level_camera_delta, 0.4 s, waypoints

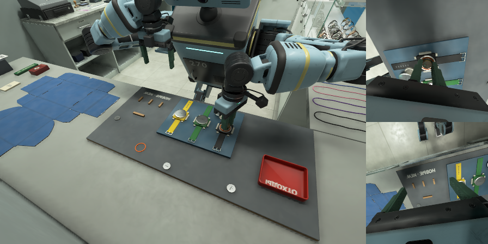R -115 313 647, 0 100 0, 89 0 -45, 110. L 133 436 411, 0 100 0, -74 0 -67, 23. Base. Camera 493, -4 71 70, 100 5 0

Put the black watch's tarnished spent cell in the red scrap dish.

R500500500 L559483415501550500496 B500500500
